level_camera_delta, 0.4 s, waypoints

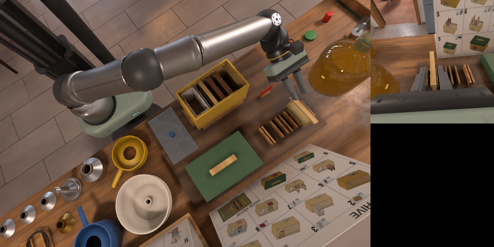R 245 624 261, 45 55 -70, -84 0 -54, 24. Base. Camera 768, -16 95 28, 99 16 0

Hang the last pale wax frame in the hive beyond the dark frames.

R510517485500500500500 B500500500
